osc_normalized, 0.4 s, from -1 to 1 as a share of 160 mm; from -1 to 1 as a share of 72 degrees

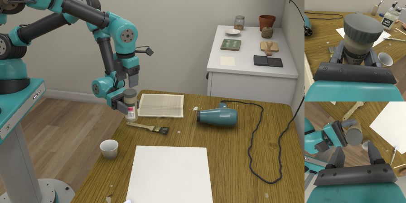R 677 -119 258, 0 3 -100, 72 -70 -2, 63. L 681 -111 133, 76 -64 -12, -64 -77 0, 52. Camera 879 -1127 758, -9 86 -51, 100 9 -3

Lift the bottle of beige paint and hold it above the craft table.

[0.016, 0.025, -0.048, -0.021, 0.004, -0.008, -0.35, 0.000, 0.000, 0.000, 0.000, 0.000, 0.000, 0.06]
